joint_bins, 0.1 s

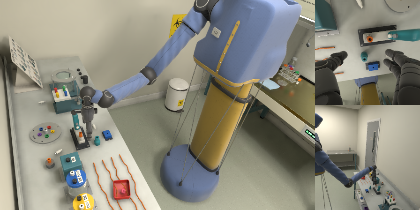R joints 35 7 -29 74 49 -112 81, 887 -177 139, 0 -9 -100, -30 -95 8, 105, tips 0 -69 177, 15 59 178, -15 59 178. Torso joints 927. Base. Camera 1231 767 1137, -52 -58 -62, -81 57 14

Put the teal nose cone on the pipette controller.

124 127 133 134 113 130 102 145 128 130 128 128 125 128 128 125 128 128 128 128 128
